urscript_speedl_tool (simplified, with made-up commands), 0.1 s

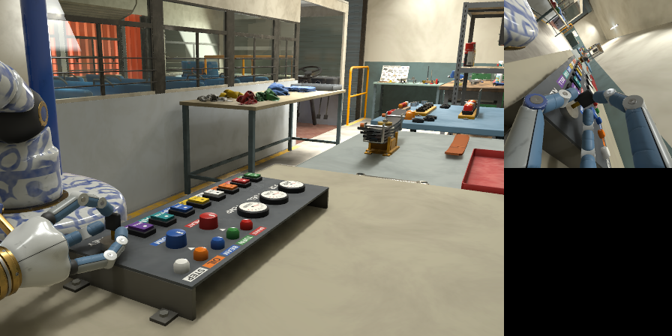R -206 233 598, 50 -5 86, 74 -49 -46, 30, tips 0 -26 146, 15 9 143, -21 12 146. Base. Camera 322, 0 24 97, 100 -1 0

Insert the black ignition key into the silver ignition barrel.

speedl(in_tool([0.004, 0.001, -0.015, -0.01, -0.04, 0.00]), a=5)
rq_move(190)
set_thumb([0.000, 0.000, 0.010])
set_index([0.016, 0.007, 0.007])
set_middle([-0.011, 0.008, 0.010])
set_base([0.000, 0.000, 0.00])
